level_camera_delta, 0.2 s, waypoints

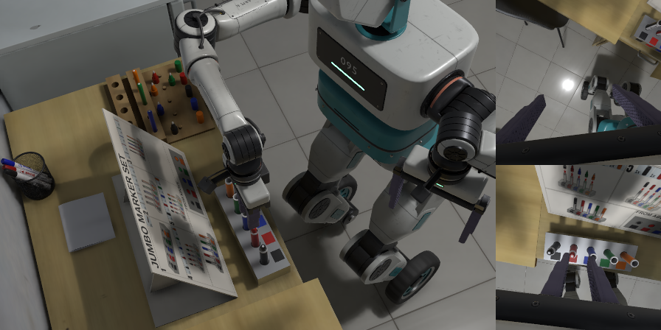R -71 1245 682, -1 100 -2, -41 1 91, 34. L 269 1092 583, 0 100 0, -84 0 54, 128. Base. Camera 1398, -5 84 55, 100 6 0

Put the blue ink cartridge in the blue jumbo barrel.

R473487534501501500500 L500500500 B500500500
